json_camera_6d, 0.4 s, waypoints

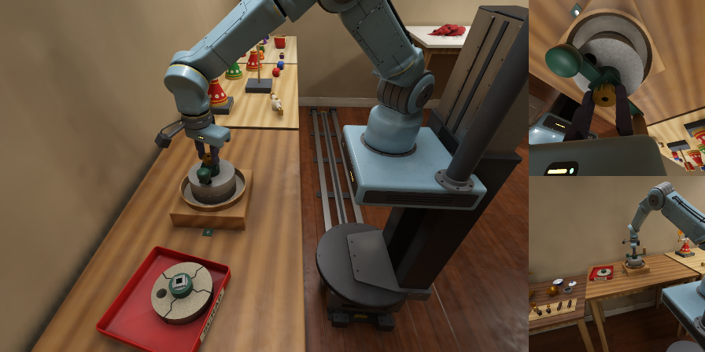R -152 -53 685, 1 77 64, -87 -31 39, 31. Base. Camera 557, -2 -77 -64
{"arm": {"position": [-0.152, -0.053, 0.685], "rotation": [-0.501, 0.557, -0.663, -0.866, -0.311, 0.392], "gripper": 0.031}, "base": [0.000, 0.000, 0.000]}

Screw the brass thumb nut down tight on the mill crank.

{"arm": {"position": [-0.146, -0.057, 0.690], "rotation": [-0.821, 0.372, -0.433, -0.571, -0.518, 0.637], "gripper": 0.026}, "base": [0.000, 0.001, 0.000]}
